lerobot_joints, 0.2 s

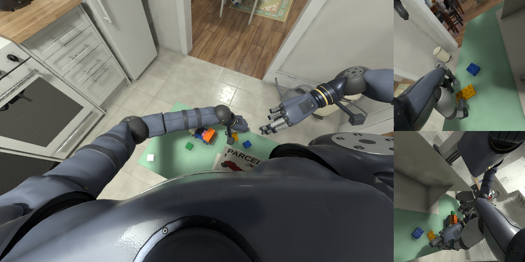R joints 41 110 -71 126 148 -62 -132, 249 -321 223, 19 33 -93, -40 89 24, 76, tips 15 1 124, 23 92 126, 7 92 126, -10 40 66, -21 40 59. L joints 50 -9 -94 78 54 -49 -6, 306 -259 27, 0 0 -100, 8 100 0, 23, tips 17 -21 106, 17 -73 108, 6 -44 74, -10 -40 66, -22 -39 59. Torso joints 708. Base. Head -13 67. Camera 107 -13 655, 38 -8 -92, -22 -98 0
{"right_j1.pos": 40.8, "right_j2.pos": 110.2, "right_j3.pos": -70.7, "right_j4.pos": 125.8, "right_j5.pos": 148.4, "right_j6.pos": -62.3, "right_j7.pos": -131.8, "right_grip.pos": 79, "right_thumb_x.pos": 15.2, "right_thumb_y.pos": 1.2, "right_thumb_z.pos": 124.1, "right_index_x.pos": 23.4, "right_index_y.pos": 91.9, "right_index_z.pos": 125.7, "right_middle_x.pos": 6.6, "right_middle_y.pos": 91.9, "right_middle_z.pos": 125.5, "right_ring_x.pos": -9.8, "right_ring_y.pos": 40.0, "right_ring_z.pos": 65.9, "right_little_x.pos": -21.0, "right_little_y.pos": 39.6, "right_little_z.pos": 59.1, "left_j1.pos": 49.6, "left_j2.pos": -9.3, "left_j3.pos": -93.5, "left_j4.pos": 78.1, "left_j5.pos": 53.6, "left_j6.pos": -48.9, "left_j7.pos": -5.7, "left_grip.pos": 24, "left_thumb_x.pos": 16.6, "left_thumb_y.pos": -20.6, "left_thumb_z.pos": 106.2, "left_index_x.pos": 16.7, "left_index_y.pos": -73.2, "left_index_z.pos": 107.9, "left_middle_x.pos": 6.3, "left_middle_y.pos": -43.6, "left_middle_z.pos": 74.2, "left_ring_x.pos": -9.9, "left_ring_y.pos": -40.2, "left_ring_z.pos": 65.8, "left_little_x.pos": -21.7, "left_little_y.pos": -38.9, "left_little_z.pos": 59.5, "t1.pos": 708.3, "forward.pos": 0.0, "left.pos": 0.0, "turn_left.pos": 0.0, "pan.pos": -12.5, "tilt.pos": 67.3}

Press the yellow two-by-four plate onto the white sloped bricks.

{"right_j1.pos": 40.8, "right_j2.pos": 110.2, "right_j3.pos": -70.7, "right_j4.pos": 125.8, "right_j5.pos": 148.4, "right_j6.pos": -62.3, "right_j7.pos": -131.8, "right_grip.pos": 79, "right_thumb_x.pos": 15.3, "right_thumb_y.pos": 1.5, "right_thumb_z.pos": 124.1, "right_index_x.pos": 23.5, "right_index_y.pos": 91.8, "right_index_z.pos": 125.7, "right_middle_x.pos": 6.1, "right_middle_y.pos": 92.5, "right_middle_z.pos": 125.5, "right_ring_x.pos": -9.9, "right_ring_y.pos": 39.9, "right_ring_z.pos": 65.9, "right_little_x.pos": -20.7, "right_little_y.pos": 39.6, "right_little_z.pos": 59.2, "left_j1.pos": 46.8, "left_j2.pos": -9.6, "left_j3.pos": -92.0, "left_j4.pos": 75.6, "left_j5.pos": 53.1, "left_j6.pos": -48.8, "left_j7.pos": -9.3, "left_grip.pos": 24, "left_thumb_x.pos": 16.3, "left_thumb_y.pos": -21.2, "left_thumb_z.pos": 105.9, "left_index_x.pos": 16.6, "left_index_y.pos": -73.3, "left_index_z.pos": 107.1, "left_middle_x.pos": 6.3, "left_middle_y.pos": -43.5, "left_middle_z.pos": 73.8, "left_ring_x.pos": -9.9, "left_ring_y.pos": -40.2, "left_ring_z.pos": 65.4, "left_little_x.pos": -21.0, "left_little_y.pos": -39.0, "left_little_z.pos": 59.5, "t1.pos": 708.1, "forward.pos": 0.1, "left.pos": 0.0, "turn_left.pos": 0.0, "pan.pos": -12.5, "tilt.pos": 67.3}
